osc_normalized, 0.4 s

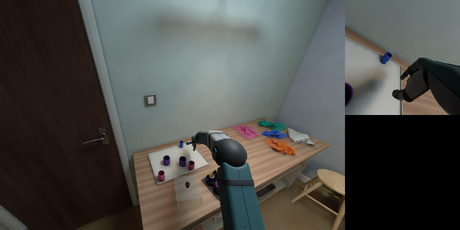R 758 38 885, 8 0 -100, 100 4 8, 21, tips 15 22 124, 15 72 125, 7 44 74. Base. Camera 32 177 1530, 90 4 -44, 4 -100 0

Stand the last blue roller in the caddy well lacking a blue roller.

[0.445, 0.359, 0.001, 0.001, -0.061, 0.100, 0.55, 0.000, 0.000, 0.000, 0.000, 0.000, 0.000, 0.000, 0.000, 0.000, 0.000, 0.000, 0.000]
